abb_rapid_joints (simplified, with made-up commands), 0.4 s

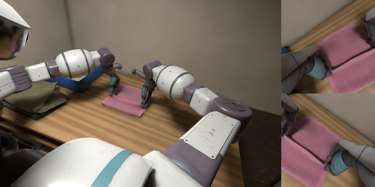R joints 95 27 -88 79 72 -76 53, 780 -36 36, -43 3 -90, 90 3 -43, 0, tips 22 46 153, 30 62 155, 6 58 153. L joints 82 36 -64 80 62 -85 37, 793 191 37, -43 -2 -90, -90 3 43, 0, tips 23 -50 154, 30 -67 156, 6 -59 154. Torso joints 516. Base. Camera 16 -247 683, 77 24 -58, 35 -93 9
T_ROB_R: MoveAbsJ [95.4,26.8,-87.7,79.3,71.6,-75.9,53.4], v10, fine, tool0;
T_ROB_R: g_MoveTo 0.0;
T_ROB_R: Set_thumb [22.0,46.5,153.3];
T_ROB_R: Set_index [30.1,62.0,154.8];
T_ROB_R: Set_middle [5.8,57.8,152.7];
T_ROB_L: MoveAbsJ [81.5,35.8,-64.2,79.7,61.8,-84.8,37.1], v10, fine, tool0;
T_ROB_L: g_MoveTo 0.0;
T_ROB_L: Set_thumb [22.6,-50.2,154.0];
T_ROB_L: Set_index [30.4,-67.0,155.6];
T_ROB_L: Set_middle [5.6,-59.0,153.6];
Set_torso [516.1];
Set_base [0.0,0.0,0.0];

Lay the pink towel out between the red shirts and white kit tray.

T_ROB_R: g_MoveTo 39.8;
T_ROB_R: Set_thumb [21.2,25.5,152.9];
T_ROB_R: Set_index [29.3,90.3,154.1];
T_ROB_R: Set_middle [5.7,87.3,153.8];
T_ROB_L: g_MoveTo 40.1;
T_ROB_L: Set_thumb [21.1,-25.2,153.0];
T_ROB_L: Set_index [29.9,-89.9,154.7];
T_ROB_L: Set_middle [6.4,-86.8,154.2];
Set_base [0.0,-0.1,0.0];
